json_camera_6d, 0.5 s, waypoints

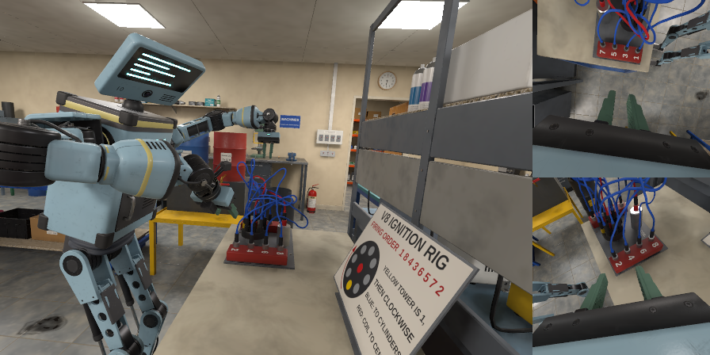R -123 106 793, 23 57 79, 93 11 -35, 50. L 6 -111 1336, -8 99 -10, -99 -7 14, 21. Base. Camera 455, 5 -99 -16
{"right": {"position": [-0.123, 0.106, 0.793], "rotation": [0.290, -0.815, 0.502, 0.929, 0.113, -0.353], "gripper": 0.050}, "left": {"position": [0.006, -0.111, 1.336], "rotation": [-0.127, -0.114, -0.985, -0.988, -0.070, 0.135], "gripper": 0.021}, "base": [0.000, 0.000, 0.000]}

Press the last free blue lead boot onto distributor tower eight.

{"right": {"position": [-0.121, 0.107, 0.786], "rotation": [0.269, -0.820, 0.505, 0.938, 0.103, -0.332], "gripper": 0.050}, "left": {"position": [0.006, -0.112, 1.336], "rotation": [-0.127, -0.114, -0.985, -0.988, -0.068, 0.135], "gripper": 0.021}, "base": [0.000, 0.000, 0.000]}
